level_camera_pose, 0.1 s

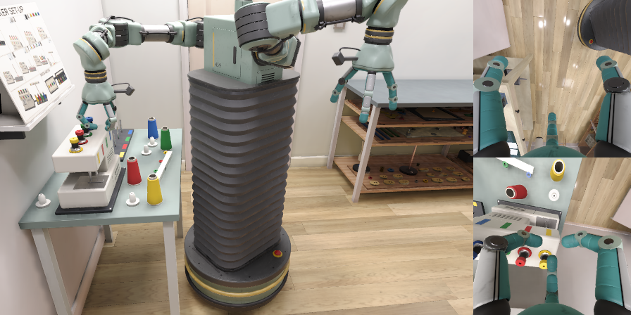R -398 412 965, 0 100 0, -21 0 -98, 34, tips 0 -25 133, 21 13 132, -22 12 133. L 320 256 789, 0 100 0, -67 0 74, 142, tips 0 82 147, 71 -41 147, -71 -41 147. Base. Camera 698, 2 46 89, 100 -3 0
R401603491500600500479500402034t500500500i500500500m500500500 L580564447500600500433500574142t500500500i500500500m500500500 B500500500

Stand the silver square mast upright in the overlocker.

R398605500498600498493497400034m500500501
